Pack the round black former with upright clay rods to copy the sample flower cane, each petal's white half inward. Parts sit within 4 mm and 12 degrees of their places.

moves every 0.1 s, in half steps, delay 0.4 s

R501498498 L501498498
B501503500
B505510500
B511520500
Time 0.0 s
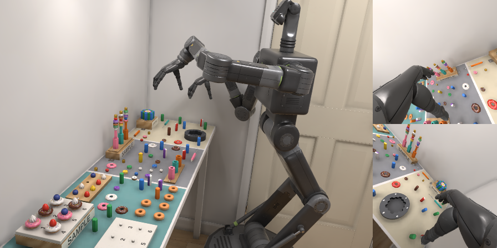C520 R528622713500600500400500492096t515488623i521606624m504606625r487607622l472604602e593637711 L485591634500600500600500508096t515512623i521394624m504394625r487393622l472396602e532552559

B516530500
R496496488 B520539500
B524547500
B528552500
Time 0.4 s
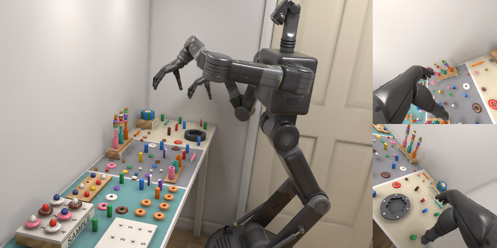C520 R527622712500600499400500492096t515488623i521606624m504606625r487607622l472604602e593637709 L485591632500600499600500508096t515512623i521394624m504394625r487393622l472396602e531552557

B530555500
B530557499
B530558499
B530557500
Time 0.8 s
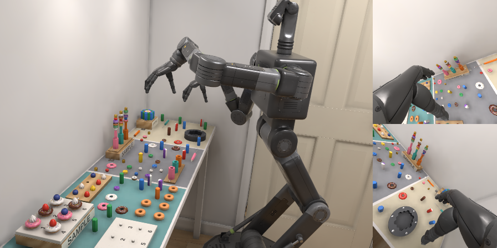C520 R519622692500600500400500492096t515488623i521606624m504606625r487607622l472604602e585637693 L476591612500600500600500508096t515512623i521394624m504394625r487393622l472396602e524552540

B528554500
B526550500
B523543500
B519535500
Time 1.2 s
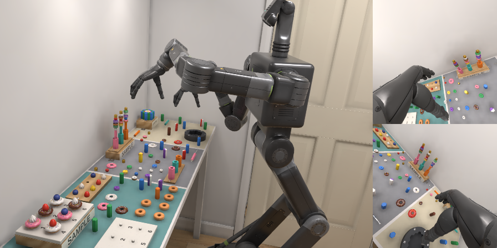C520 R508622666500600500400500493096t515488623i521606624m504606625r487607622l472604602e575637667 L465592587500600500600500508096t515512623i521394624m504394625r487393622l472396602e513552515

B513526500
B508516500
B503507500
hold
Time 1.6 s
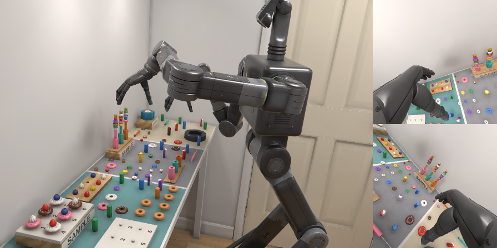C520 R498622644500600500400500492096t515488623i521606624m504606625r487607622l472604602e565637645 L455592564500600500600500508096t515512623i521394624m504394625r487393622l472396602e503552493

hold
hold
hold
hold
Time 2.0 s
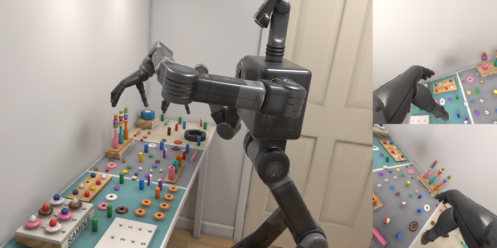C520 R496622638500600500400500493096t515488623i521606624m504606625r487607622l472604602e562637637 L453591558500600500600500508096t515512623i521394624m504394625r487393622l472396602e499552485

L501498494
hold
hold
hold
